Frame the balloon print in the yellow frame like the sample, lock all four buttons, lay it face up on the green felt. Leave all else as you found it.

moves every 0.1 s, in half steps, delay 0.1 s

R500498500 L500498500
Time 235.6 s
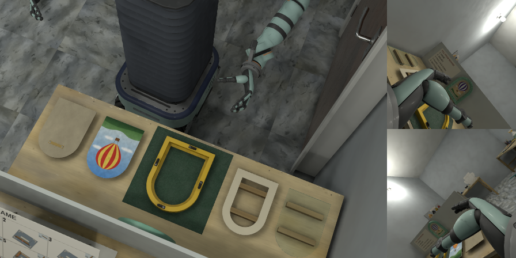C567 R408831495574483435433498426081t513490603i518589604m503590605e389830612 L541841425411483458458496591081t513510603i518411604m503411605e607828522

Re491492498
Re477480494
Re468470491
Re463462488
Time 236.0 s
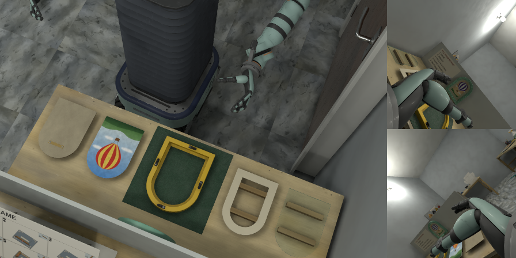C567 R408831495574483435433498426081t513490603i518589604m503590605e385826610 L541841425411483458458496591081t513510603i518411604m503411605e607828522

Re457456481
R500498500e453450476
Re451444468
R501500498492504507500t500505501i500495501m500495500e471470471 L496504499494500495500t500495501i500505501m500505500
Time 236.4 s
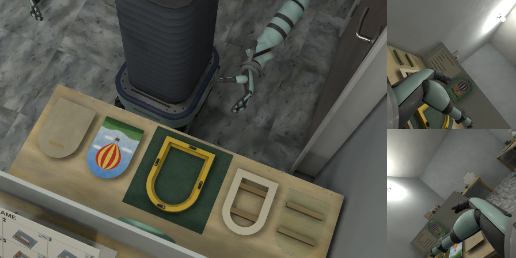C567 R408831495573483434433498426081t513490603i518589604m503590605e375815605 L541841425411483458458496591081t513510603i518411604m503411605e607828522

R504508493475514520500t500510501i500490501m500489500 L486518496484498482500t500490501i500510501m500511500
R507516488465524529500t500511501i500488501m500488500 L482528495478496473500t500489501i500512501m500512500
R507516488461530530500t500512500i500489500m500488500 L482528497474494468500t500488500i500511500m500512500
R507516490462534526500t500511500i500489500m500488500 L484522496471492467500t500489500i500511500m500512500
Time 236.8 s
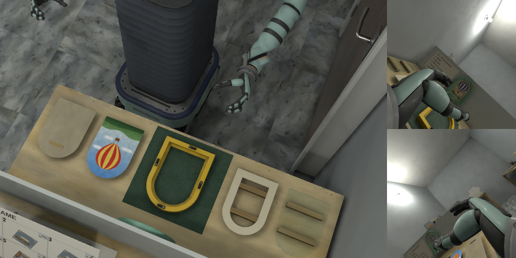C567 R409834492566479428425468442062t513502605i518576606m503577605e382828602 L537847424410493457457518588062t513498605i518424606m503423605e603833520

R509518487465540516500t500511500i500489500m500488500 L487520498473490466500t500489500i500511500m500512500
R509520487469544507500t500512500i500489500m500488500 L487518498473490466500t500488500i500511500m500512500
R511520488471548494500t500511500i500488500m500488500 L489516499475488464500t500489500i500512500m500512500
R511518486476548482500t500510500i500487500m500488500 L489512499475488464500t500490500i500506500m500505500
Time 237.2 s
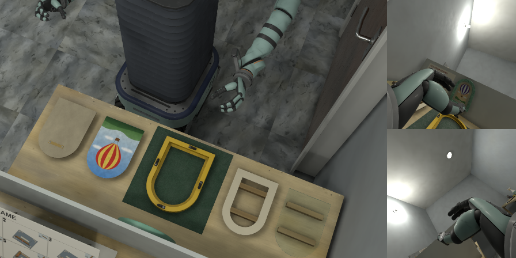C567 R410839489540463416414453479034t513515605i518562606m503562605e403848597 L535853423414507450459547578034t513485605i518438606m504438605e597839521

R511516488483546472500t500510500i500488500m500488500 L489510499475488464500t500497500i500506500m500505500
R511516488489544464500t500510500i500493500m500494500 L491510498477486463500t500497500m500503500
R511512488494540460500t500502499i500496499m500498499e602530464 L490508501479486463500t500497499i500504499m500502499
R511510488502536458500t501514495i499489496m500494497e572518468 L490506501479488463500t501488497i500508498m500504499
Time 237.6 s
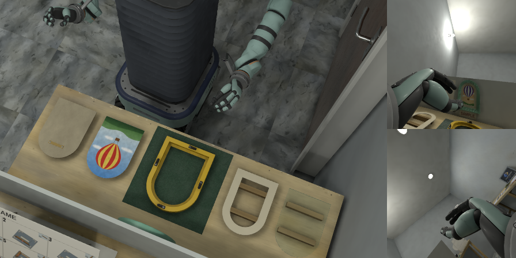C567 R411842486500450414404476514013t513525605i518551606m503552605e428858589 L533856422423520439469571563023t513479605i518444605m504443605e591844524

R509512487514532456500t500503500i500499500m500498500e553510474 L490506501479488463500t500499500i500501500m500501500
R507510488529522462500t501510497i500494498m500497499e526502488 L488508501480488462500t500494499i500503499m500502500
R505510488543506475500t502518493i500489495m500495498e489498505 L490506501480486462500t499504502i500496501m500499501
R503510489551492489500t500496501i500503501m500501501e468496518 L490506503480486460500t500503501
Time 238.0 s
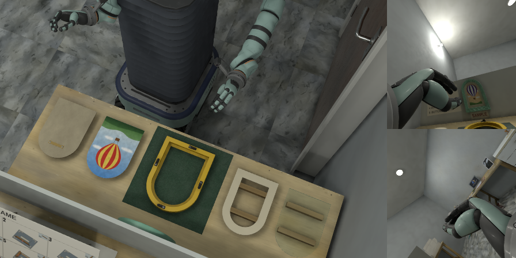C567 R412846482474472408404497528000t513536601i518543603m503547603e433859586 L531858422438530428487587548015t513474604i518447605m504445605e586847527

R499506490554482501500t499493503e468494526 L488506503482488459500m500499500
R498504492553476511500i500506502e467490529 L488506501484488461500
R498504492549474519500 L487508500487486462500
R498504492545472524500i500501500 L489506499489488470500
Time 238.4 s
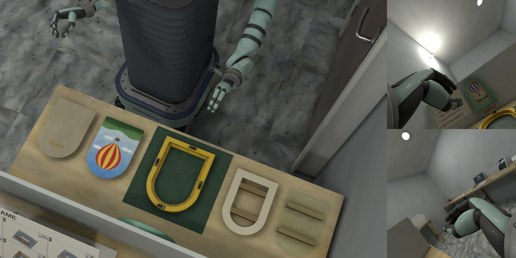C567 R413849480489510401402483509008t512529604i518550605m503550605e426857592 L530861422456537418510593536021t513478605i518444606m504444605e580851530

R498502492540470530500 L496502499494494485500
R497502490537470533500
R499502490535470534500
R500502492532468537500
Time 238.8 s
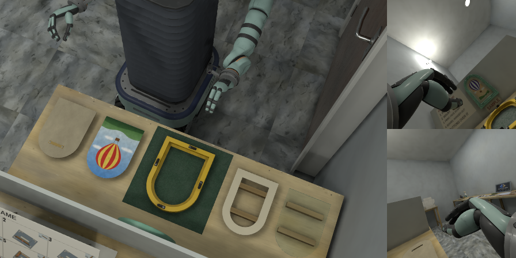C567 R413851478506538408410461479008t512529604i518550605m503550605e410852593 L529861421461537416516593534021t513478605i518444606m504444605e578851531

R500502494528468540500
R501506489526470538500
R503516480522472533500
R505518480517480524500
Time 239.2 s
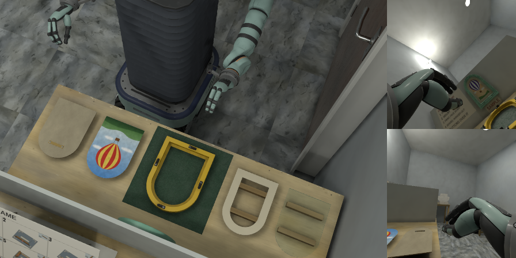C567 R414854475512558419432445451008t512529604i518550605m503550605e393844589 L529861422461537416515593534021t513478605i518444606m504444605e578851531

R503508489509490510500
L501498502
hold
hold
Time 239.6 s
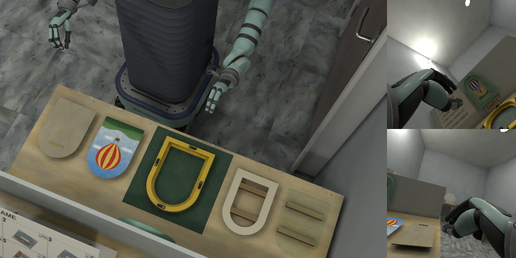C567 R414855474513562422437444446008t512529604i518550605m503550605e390842587 L529862422461537416515593534021t513478605i518444606m504444605e578851531

hold
L500496500
R501496502 L500494500
hold
L501496502
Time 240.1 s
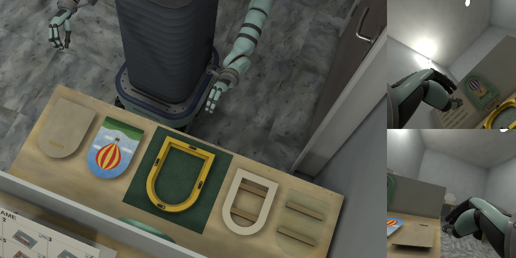C567 R414855474513562422437444446008t512529604i518550605m503550605e390842587 L529861422461537416515593534021t513478605i518444606m504444605e578851531

hold
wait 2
B503505503
B509515508
B515527513
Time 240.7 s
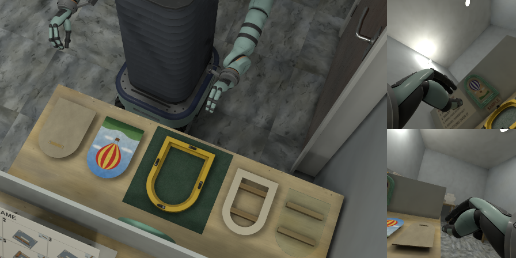C567 R415855473513561422437444446008t512529604i518550605m503550605e391842583 L530860421462537415515593534021t513478605i518444606m504444605e580851529

R509498487 B520537517
B524545521
B528551524
B529553526
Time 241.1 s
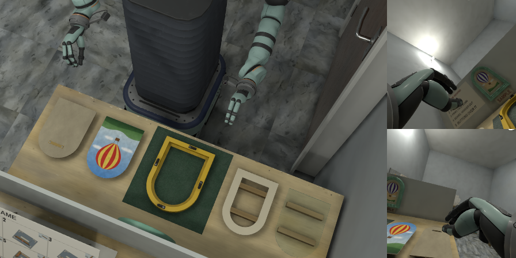C567 R432855451518562423441444442008t512529604i518550605m503550605e402842558 L550861406466537414513593535021t513478605i518444606m504444605e595851517

B528552526
B527550524
B524544521
B520536518
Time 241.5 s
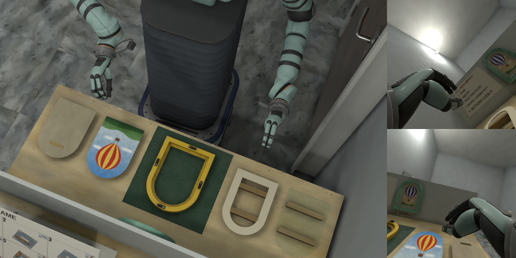C567 R455855425523562425445445437008t512529604i518550605m503550605e417842531 L577861390473538411510593536021t513478605i518444606m504444605e612851504

B515527513
B508516507
hold
hold
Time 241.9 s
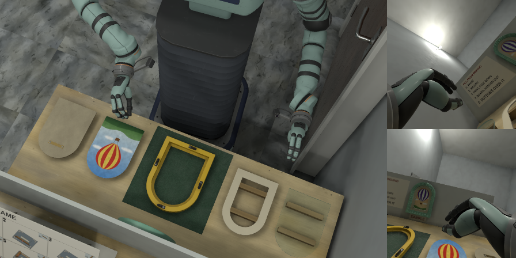C567 R467855414526562426448445435008t512529604i518550605m503550605e422842523 L589862383476538411509593537021t513478605i518444606m504444605e618851500

hold
hold
hold
hold
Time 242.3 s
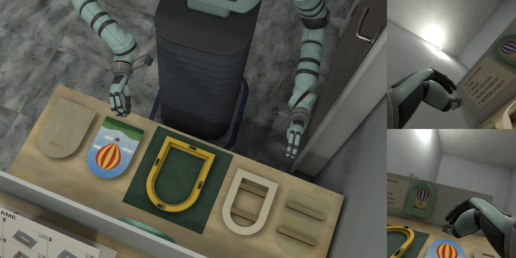C567 R465855416526561425447444436008t512529604i518550605m503550605e422842522 L588861384476537410509593536021t513478605i518444606m504444605e618851500

hold
hold
hold
R498500502e493498495 L498500502
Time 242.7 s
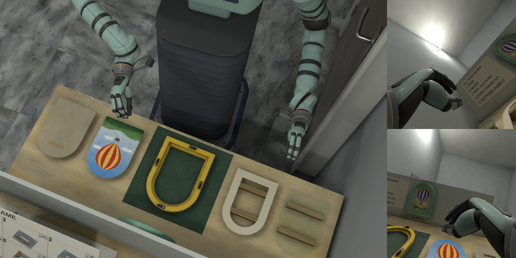C567 R466855415526562426447444436008t512529604i518550605m503550605e422842522 L588861384476537410509593536021t513478605i518444606m504444605e618851500

R500514500e476496481 L500514500e498516500
R500532500e466504470 L502532500e496532500
R500542498e469516471 L500542500e496542500
R500540498e475522475 L500540500e496542500
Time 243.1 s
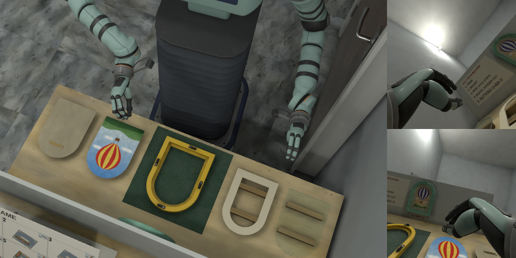C567 R466861415526562426447444436008t512529604i518550605m503550605e417843517 L588867384476538410509593536021t513478605i518444606m504444605e617857500

R500530502e477522478 L500530500e498538502
R500516504e482512482 L500516502e498526502
R500500502e489500487 L500500502
L500494502
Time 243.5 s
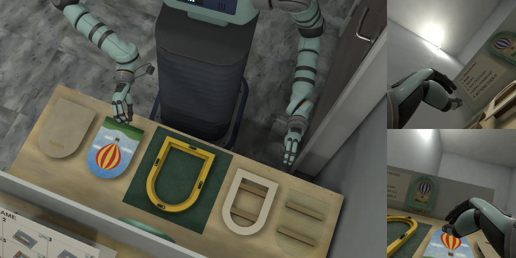C567 R466867415526562426447445436008t512529604i518550605m503550605e413846513 L588873384476538410509593536021t513478605i518444606m504444605e617863500

hold
hold
hold
Le492502501
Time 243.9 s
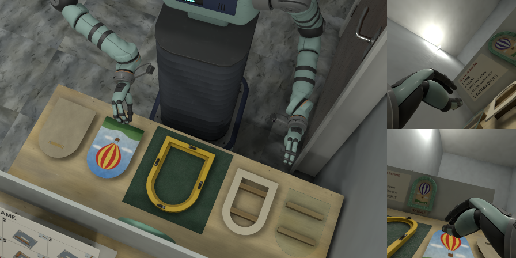C567 R466867415526562426447444436008t512529604i518550605m503550605e413846513 L588873384476537410509593536021t513478605i518444606m504444605e617863500

Le476508505
Le465512508
Le460514506
Le460512504
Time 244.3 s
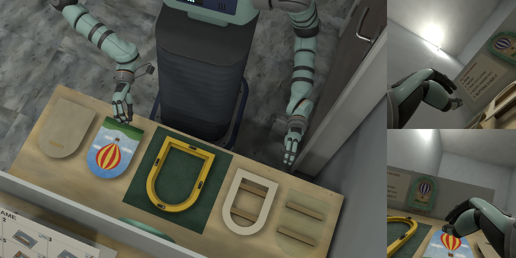C567 R466867415526562426447444436008t512529604i518550605m503550605e413846513 L588873384476537410509593536021t513478605i518444606m504444605e610865501

Le460512504
Le458510503
Le460510500
hold
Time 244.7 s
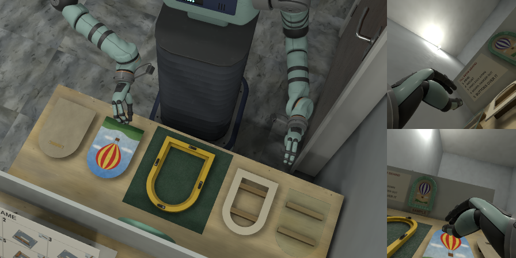C567 R466867415526562426447444436008t512529604i518550605m503550605e413846513 L588873384476537410509593536021t513478605i518444606m504444605e601868502

hold
hold
R504496498500502498500t500501500m500499500 L506500497502500498500
R513486474503512490500t500505500i500496500m500495500 L534508476505506487500
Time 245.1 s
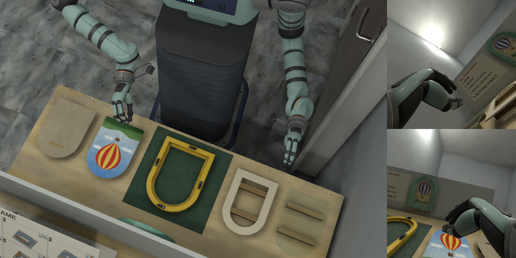C567 R466867415526562426447445436008t512529604i518550605m503550605e413846513 L588873384476538410509593536021t513478605i518444606m504444605e601868502

R523478451510520481500 L563518453507510477500
R529486436519508476500t500505500i500495500m500495500 L576534441498506480500
R529498432525488475500t500505500i500495500m500495500 L570546444487500493500
R523508437514472484500t501504499i500497499m500498499 L547556454493502509500
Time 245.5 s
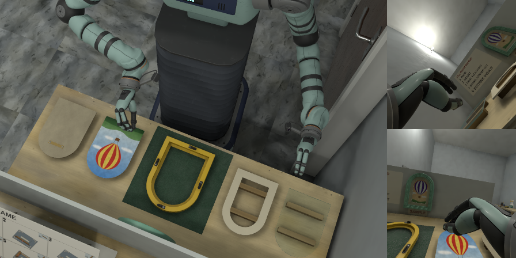C567 R471864404531565430436460435000t513534605i518545605m503544606e417848498 L602879373477540411523591535021t513478605i518444606m504444605e612867487

R516514446497464494500t502517493i499489495m500494497 L526558467502506520500
R509508471494476499500t504530484i498480490m501489494 L514534484504504514500
Rt503523489i498485493m501492496
Rt503513495i499490496m501496499
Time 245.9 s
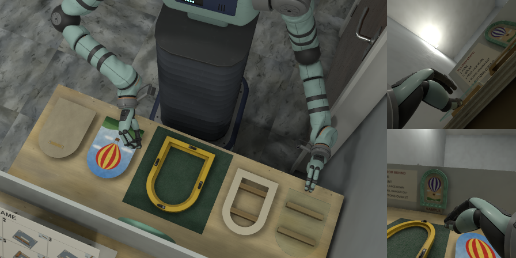C567 R475867394546564439447464423000t511541603i518542605m503540604e416845493 L607889367470537412515593534021t513478605i518444606m504444605e612867478

R500498504500498500500t501502499i499497499m500499500
Rt500498500i499500500m499500500
hold
L498498500
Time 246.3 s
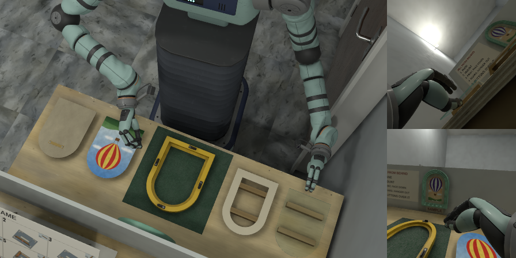C567 R475867395546564439448464422000t512538604i518544606m503541605e416845493 L607889367471537412515593534021t513478605i518444606m504444605e612867478

L495500491500500502500
L490502479
L487502471
L486500469t500497500i500502500m500501500
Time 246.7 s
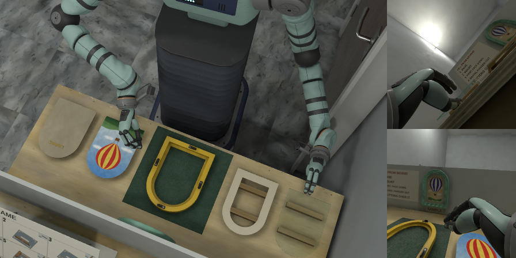C567 R475867395546564439448464422000t512537603i519544605m503541605e416845493 L606890363470537412514593534021t513477605i518444606m504444605e611867473

L490498479t500494500i500506500m500505500
L495498491
L498496496t500495500i500506500m500505500
L498496498t500495500i500506500m500505500
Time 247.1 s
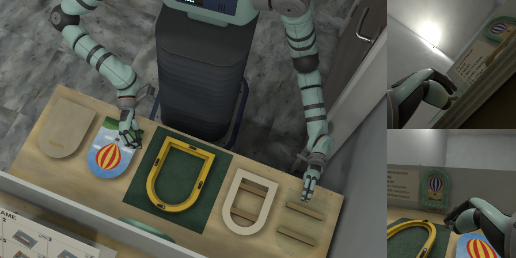C567 R475867394546564439448464422000t512537603i519544605m503541605e416845493 L604890359470537412514593534011t513472605i518449606m504448605e610867470

Lt500495500i500506500m500505500
Lt500495500i500507500m500505500
Lt500499499m500505500
Rt500501499 Li500502499m500505500
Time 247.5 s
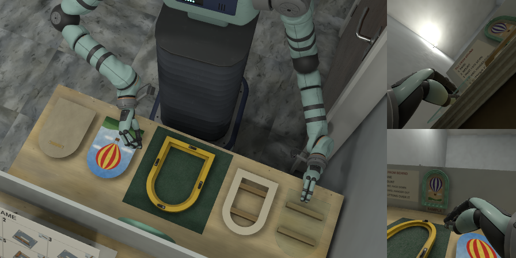C567 R475867395546564439448464422000t512537603i519544605m503541605e416845493 L603890359470537412514593534002t513469605i518454606m504454605e610867470

L500496502t501485495i499510496m500503498
L500474502489500505500t503470486i498518491m500506496
L500446502475500511500t506459475i497526485m501510493
L500428500469500514500i497526484m501511493
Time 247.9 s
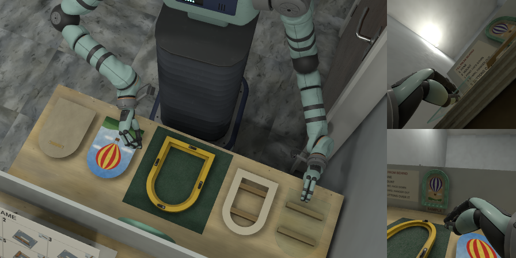C567 R475867395546564439448464422000t512537603i519543605m503541605e416845493 L604886359469531410511595529000t513466604i518456606m503456605e609867469

L496424498467500514500t505464477i497527484m500512493
L473432509477500509500i497528483m498513492e470508505
L444444522488500503500t505466478m498514491
Rm501500500 L425460535
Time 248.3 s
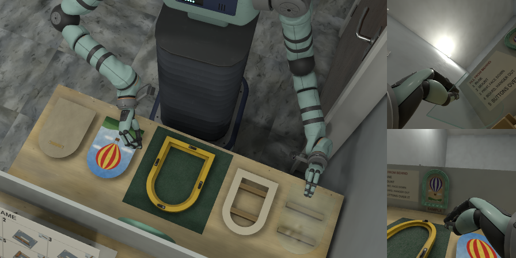C567 R475867394546564439448464422000t512537603i519543605m503541605e416844493 L599871359468511406504599510000t512464603i518455606m502454605e603869471

L416478540496500500500
L412488540
L412494538496502502500
L412496538e455504533
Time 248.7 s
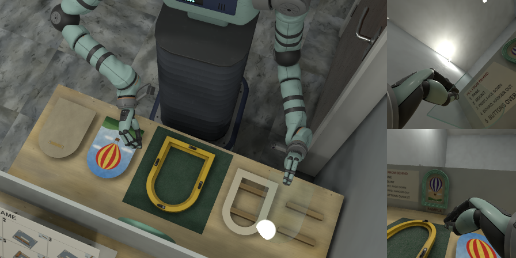C567 R475867395546564439448464422000t512537603i519543605m504541605e416845493 L580867368468509406503600508000t513464604i518456606m505454605e591872481

L412498540496500500500e472502533
L412498540496500500500e483500528
L412500540e487498524
L412500538496502500500e488498517
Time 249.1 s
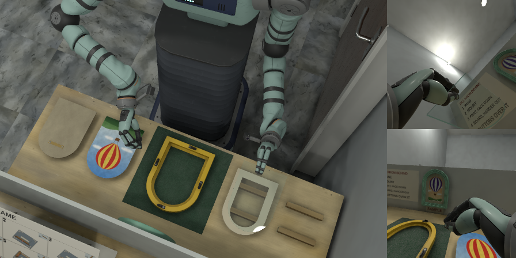C567 R475867395547564439448464422000t512537603i519543605m504541605e416845493 L560867376468507405502600507000t513464603i518456606m505454605e586872489

L414502538e487500511
L414502538e487500510
L412502538498502502500t507467479m499515491e486498504
L414504538496502502500e486498498
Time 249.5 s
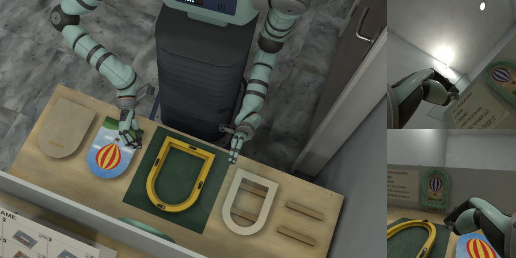C567 R475867395547564439448464422000t512537603i519543605m504541605e416845493 L540868384468505405502600505000t513464604i518456606m505454605e582871491

Rm499500500 L414502538e485500492
L414502538e485502488
L414504538496500500500e482500482
L421502535e479500478
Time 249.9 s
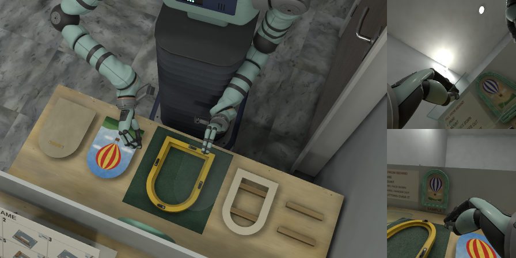C567 R475867395547564439448464422000t512537603i519543605m503541605e416845493 L521869393468503405501600503000t513464604i518456606m504454605e578871489

L435502529498502500500e481500478
L460500519e490500485
L487498508
Rm501500500
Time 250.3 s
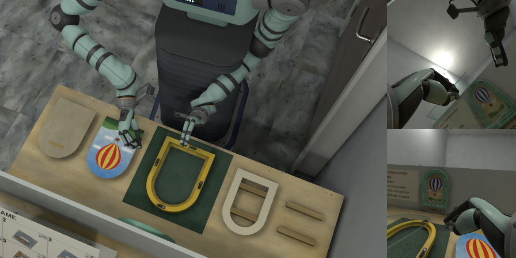C567 R475867395547564439448464422000t512537603i519543605m503541605e416845493 L508870398468502405500600502000t513464604i518456606m504454605e575871487

hold
hold
hold
hold
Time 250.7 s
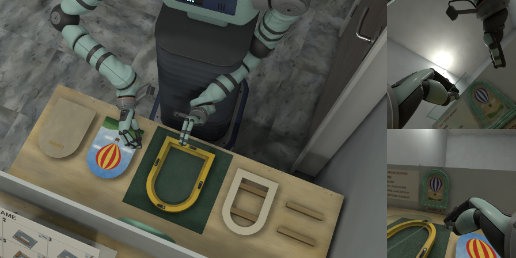C567 R475867395547564439448464422000t512537603i519543605m504541605e416845493 L508870398467502405501600502000t513464604i518456606m504454605e575871487

L504496502
hold
L504498502
hold
Rt501501499 L502496500
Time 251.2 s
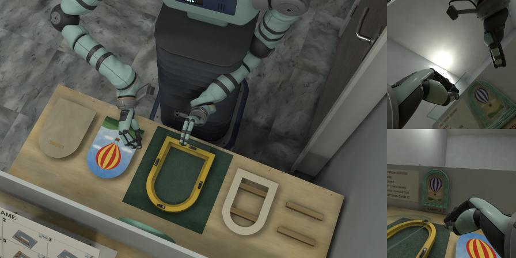C567 R475867395547564439448464422000t512537603i519543605m504541605e416845493 L509870398467502405501600502000t513464604i518456606m504454605e576871487

R509498489 L502498498500500500500m500515490
R523504457 L500506496504500500500
R537510432 L497514492508500499500e503502490
R542514423 L499516494508500497500e509502489
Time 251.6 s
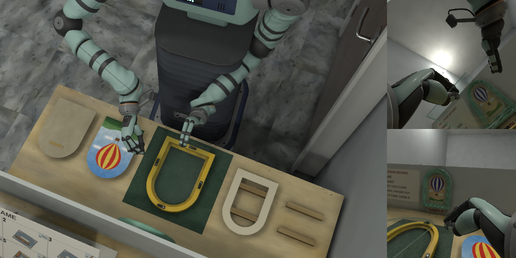C567 R479869386547564439448464422000t512536603i519543605m504541605e421846485 L508872397467506406501600505000t513464604i518456606m504455605e575871485

R542518425 L502516498508500497500e507500493
R542520429t500502500 L502512500506500499500e505500493
R545526431m500499500 L500510502504500500500e507502489
R545532435 L500510502e507502487
